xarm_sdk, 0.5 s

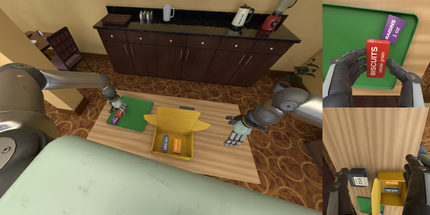R 440 -281 238, 13 2 -99, -99 -10 -14, 126, tips 0 -75 145, 23 74 147, 0 74 147, -23 74 147. L 477 454 75, 1 0 -100, -4 100 0, 43, tips 0 31 145, 23 -29 146, 0 -29 147, -23 -29 147. Base. Head 16 56. Camera 123 20 801, 53 15 -83, 27 -96 0
right.set_servo_cartesian([439.7, -281.4, 238.0, -172.2, 0.3, -84.1])
right.set_gripper_position(850)
right.move_thumb(0.0, -75.3, 145.1)
right.move_index(23.0, 73.6, 146.7)
right.move_middle(0.0, 73.6, 146.7)
right.move_ring(-23.0, 73.6, 146.7)
left.set_servo_cartesian([477.3, 454.2, 75.1, -179.9, 0.5, -177.9])
left.set_gripper_position(287)
left.move_thumb(0.0, 31.4, 144.7)
left.move_index(23.0, -29.0, 146.4)
left.move_middle(0.0, -28.9, 146.6)
left.move_ring(-23.0, -28.5, 146.9)
base.move(0.0, 0.0, 0.0)
head.move(15.5, 56.1)

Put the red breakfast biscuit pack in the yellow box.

right.set_servo_cartesian([440.3, -281.6, 237.6, -172.3, 0.4, -84.1])
left.set_servo_cartesian([393.0, 346.0, 110.7, -179.4, 0.7, -177.2])
left.set_gripper_position(187)
left.move_thumb(0.0, 11.3, 139.0)
left.move_index(23.0, -18.2, 143.6)
left.move_middle(0.0, -19.5, 144.6)
left.move_ring(-23.0, -16.7, 143.9)
base.move(0.1, 0.0, 0.0)
